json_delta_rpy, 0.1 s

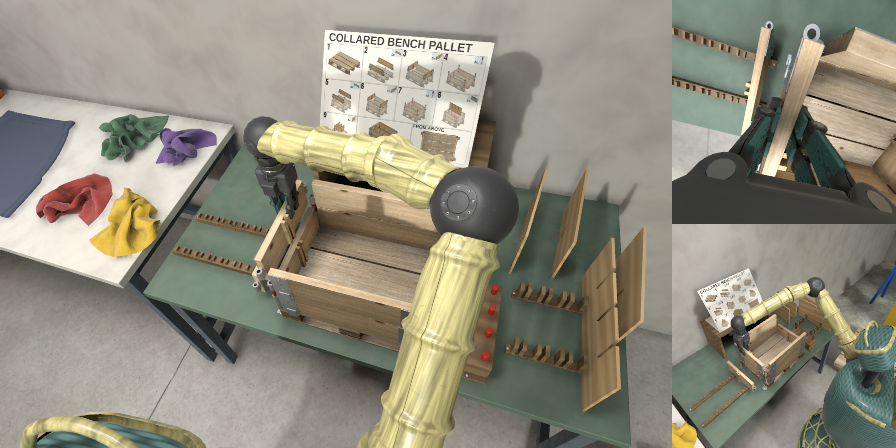R 751 -38 269, 0 -1 -100, -32 -95 1, 18. Base. Camera 87 -256 1062, 60 9 -79, 1 -99 -11

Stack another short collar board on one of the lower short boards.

{"arm": {"position": {"x": -2.3, "y": -4.3, "z": -1.5}, "grip": 0.00}}
